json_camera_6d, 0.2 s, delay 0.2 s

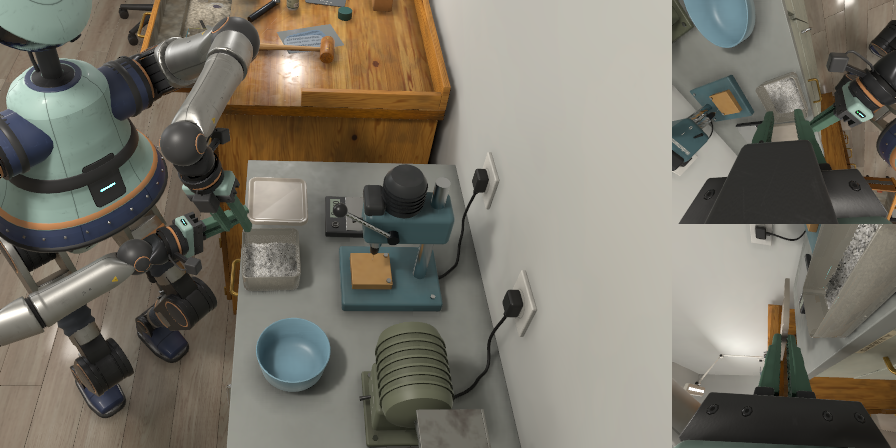R -191 -20 1329, 80 -36 49, -12 70 70, 7. L -180 1 1178, 23 54 81, -96 -3 29, 30. Camera 1075, 7 -67 -74
{"right": {"position": [-0.191, -0.020, 1.329], "rotation": [0.594, 0.617, -0.516, -0.118, 0.702, 0.703], "gripper": 0.007}, "left": {"position": [-0.180, 0.001, 1.178], "rotation": [-0.182, 0.842, -0.508, -0.956, -0.030, 0.293], "gripper": 0.030}}

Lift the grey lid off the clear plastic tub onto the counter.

{"right": {"position": [-0.188, -0.039, 1.397], "rotation": [0.578, 0.620, -0.531, -0.125, 0.710, 0.692], "gripper": 0.000}, "left": {"position": [-0.169, -0.018, 1.194], "rotation": [0.212, 0.706, -0.675, -0.934, 0.349, 0.072], "gripper": 0.030}}
